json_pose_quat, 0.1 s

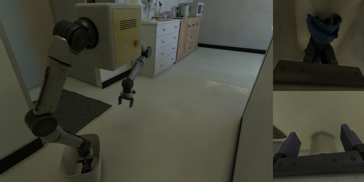R 98 -238 263, -1 29 -96, -100 -1 1, 94. L 109 246 89, -1 0 -100, 79 62 -1, 17. Base. Camera -477 692 966, 40 -79 -47, -89 -45 -1
{"right": {"position": [0.098, -0.238, 0.263], "rotation": [0.100, -0.701, 0.698, 0.105], "gripper": 0.094}, "left": {"position": [0.109, 0.246, 0.089], "rotation": [0.004, -0.438, -0.899, 0.001], "gripper": 0.017}, "base": [0.000, 0.000, 0.000]}

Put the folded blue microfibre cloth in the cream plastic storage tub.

{"right": {"position": [0.099, -0.238, 0.262]}, "left": {"position": [0.108, 0.249, 0.057], "rotation": [-0.001, -0.439, -0.899, 0.001], "gripper": 0.009}}
